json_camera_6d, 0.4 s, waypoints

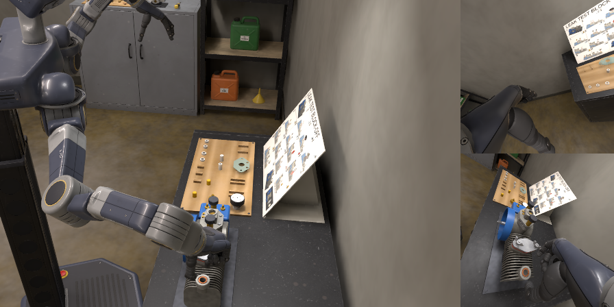R -58 250 947, -2 85 53, 57 -43 71, 39, tips 18 14 120, 18 87 123, 5 48 99, -10 40 66, -21 39 59. L -280 -436 1616, -4 84 55, -95 14 -29, 96, tips 15 12 123, 21 -106 124, 4 -106 125, -13 -107 122, -28 -104 102. Base. Camera 887, 4 -84 -55
{"right": {"position": [-0.058, 0.250, 0.947], "rotation": [-0.824, -0.314, 0.471, 0.566, -0.426, 0.706], "gripper": 0.039, "thumb": [0.018, 0.014, 0.120], "index": [0.018, 0.087, 0.123], "middle": [0.005, 0.048, 0.099], "ring": [-0.010, 0.040, 0.066], "little": [-0.021, 0.039, 0.059]}, "left": {"position": [-0.280, -0.436, 1.616], "rotation": [0.321, 0.529, -0.785, -0.946, 0.140, -0.292], "gripper": 0.096, "thumb": [0.015, 0.012, 0.123], "index": [0.021, -0.106, 0.124], "middle": [0.004, -0.106, 0.125], "ring": [-0.013, -0.107, 0.122], "little": [-0.028, -0.104, 0.102]}, "base": [0.000, 0.000, 0.000]}

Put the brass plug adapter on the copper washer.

{"right": {"position": [-0.058, 0.250, 0.947], "rotation": [-0.824, -0.314, 0.471, 0.566, -0.426, 0.706], "gripper": 0.096, "thumb": [0.015, -0.012, 0.123], "index": [0.023, 0.105, 0.124], "middle": [0.006, 0.106, 0.126], "ring": [-0.010, 0.040, 0.066], "little": [-0.021, 0.039, 0.058]}, "left": {"position": [-0.280, -0.436, 1.616], "rotation": [0.321, 0.530, -0.785, -0.946, 0.140, -0.293], "gripper": 0.096, "thumb": [0.015, 0.012, 0.123], "index": [0.021, -0.106, 0.124], "middle": [0.004, -0.106, 0.125], "ring": [-0.013, -0.107, 0.122], "little": [-0.028, -0.104, 0.102]}, "base": [0.000, 0.000, 0.000]}
